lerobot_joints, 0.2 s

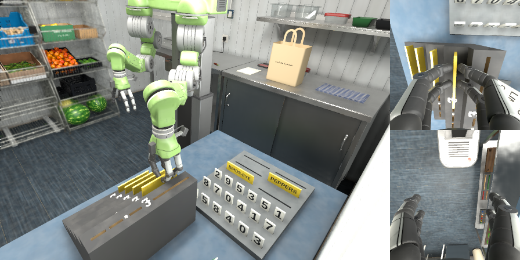R joints -33 -58 96 80 105 165 47, 314 -48 162, 0 0 -100, 0 100 0, 126, tips 18 -74 147, 18 74 147, -18 74 147, -18 -74 147. L joints 39 23 66 20 52 -139 -75, 497 536 189, -1 2 -100, -2 100 2, 7, tips 18 12 146, 18 -11 146, -18 -12 145, -18 10 145. Torso joints 763. Base. Camera 819 969 678, -61 -60 -52, -72 70 4
{"right_j1.pos": -32.5, "right_j2.pos": -57.9, "right_j3.pos": 96.0, "right_j4.pos": 80.4, "right_j5.pos": 104.8, "right_j6.pos": 165.0, "right_j7.pos": 47.3, "right_grip.pos": 100, "right_thumb_x.pos": 18.4, "right_thumb_y.pos": -73.8, "right_thumb_z.pos": 146.7, "right_index_x.pos": 18.4, "right_index_y.pos": 73.6, "right_index_z.pos": 146.7, "right_middle_x.pos": -18.4, "right_middle_y.pos": 73.6, "right_middle_z.pos": 146.7, "right_ring_x.pos": -18.4, "right_ring_y.pos": -73.6, "right_ring_z.pos": 146.7, "left_j1.pos": 38.7, "left_j2.pos": 22.7, "left_j3.pos": 66.3, "left_j4.pos": 19.9, "left_j5.pos": 52.4, "left_j6.pos": -139.1, "left_j7.pos": -74.8, "left_grip.pos": 6, "left_thumb_x.pos": 18.4, "left_thumb_y.pos": 11.5, "left_thumb_z.pos": 145.7, "left_index_x.pos": 18.4, "left_index_y.pos": -11.5, "left_index_z.pos": 146.0, "left_middle_x.pos": -18.4, "left_middle_y.pos": -12.2, "left_middle_z.pos": 145.2, "left_ring_x.pos": -18.4, "left_ring_y.pos": 10.1, "left_ring_z.pos": 145.4, "t1.pos": 763.2, "forward.pos": 0.0, "left.pos": 0.0, "turn_left.pos": 0.0}

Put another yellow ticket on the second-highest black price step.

{"right_j1.pos": -32.6, "right_j2.pos": -57.9, "right_j3.pos": 96.0, "right_j4.pos": 80.4, "right_j5.pos": 104.8, "right_j6.pos": 165.0, "right_j7.pos": 47.3, "right_grip.pos": 100, "right_thumb_x.pos": 18.4, "right_thumb_y.pos": -73.8, "right_thumb_z.pos": 146.7, "right_index_x.pos": 18.4, "right_index_y.pos": 73.6, "right_index_z.pos": 146.7, "right_middle_x.pos": -18.4, "right_middle_y.pos": 73.6, "right_middle_z.pos": 146.7, "right_ring_x.pos": -18.4, "right_ring_y.pos": -73.6, "right_ring_z.pos": 146.7, "left_j1.pos": 38.7, "left_j2.pos": 22.9, "left_j3.pos": 66.7, "left_j4.pos": 19.5, "left_j5.pos": 52.7, "left_j6.pos": -139.5, "left_j7.pos": -74.4, "left_grip.pos": 8, "left_thumb_x.pos": 18.4, "left_thumb_y.pos": 12.5, "left_thumb_z.pos": 145.9, "left_index_x.pos": 18.4, "left_index_y.pos": -12.9, "left_index_z.pos": 146.1, "left_middle_x.pos": -18.4, "left_middle_y.pos": -12.6, "left_middle_z.pos": 145.2, "left_ring_x.pos": -18.4, "left_ring_y.pos": 13.6, "left_ring_z.pos": 145.4, "t1.pos": 763.2, "forward.pos": -0.1, "left.pos": 0.0, "turn_left.pos": 0.0}
